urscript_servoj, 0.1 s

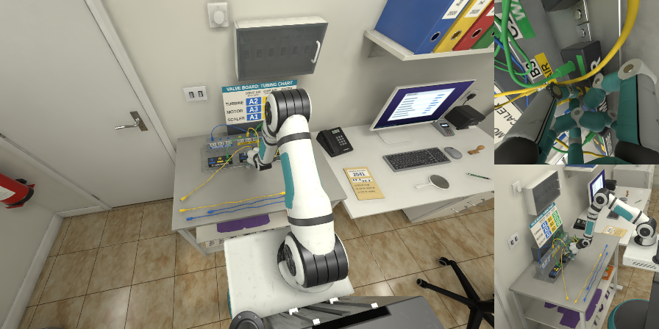R joints 1 53 114 -5 -37 -106, 686 8 897, 77 4 -64, -25 94 -24, 16, tips 0 -9 145, 26 -8 108, 16 21 108, -10 8 145, 20 7 93. Torso joints 795. Base. Camera 13 172 1732, 58 -12 -81, -20 -98 0
servoj([0.0099, 0.9230, 1.9925, -0.0869, -0.6503, -1.8576])
rq_move(229)
set_thumb([0.000, -0.009, 0.145])
set_index([0.026, -0.008, 0.108])
set_middle([0.016, 0.021, 0.108])
set_ring([-0.010, 0.008, 0.145])
set_little([0.020, 0.007, 0.093])
set_torso([0.795])
set_base([0.000, 0.000, 0.0000])

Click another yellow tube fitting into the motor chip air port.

servoj([-0.0412, 0.9358, 1.9848, 0.1119, -0.6530, -1.9265])
rq_move(233)
set_thumb([0.000, 0.012, 0.130])
set_index([0.026, -0.008, 0.109])
set_middle([0.016, 0.022, 0.108])
set_ring([0.002, -0.005, 0.135])
set_little([0.020, 0.007, 0.094])
set_base([0.000, 0.000, 0.0002])
